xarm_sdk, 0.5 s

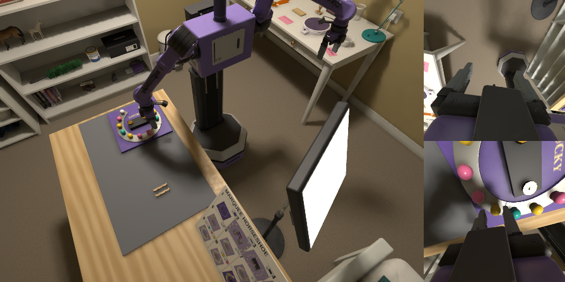R 170 -502 76, 0 0 -100, -97 22 0, 38. L 439 390 307, 0 0 -100, 0 -100 0, 94. Base. Camera 1023 -631 1060, -49 28 -83, 53 85 -3
right.set_servo_cartesian([169.9, -501.7, 76.3, -179.7, -0.1, -102.9])
right.set_gripper_position(346)
left.set_servo_cartesian([438.5, 390.1, 306.7, -180.0, 0.0, 0.0])
left.set_gripper_position(850)
base.move(0.0, 0.0, 0.0)

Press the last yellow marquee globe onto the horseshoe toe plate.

right.set_servo_cartesian([189.6, -553.3, 165.0, -180.1, 0.0, -102.9])
right.set_gripper_position(745)
left.set_servo_cartesian([438.4, 390.9, 306.2, -180.0, 0.0, 0.0])
base.move(-0.1, 0.0, 0.0)
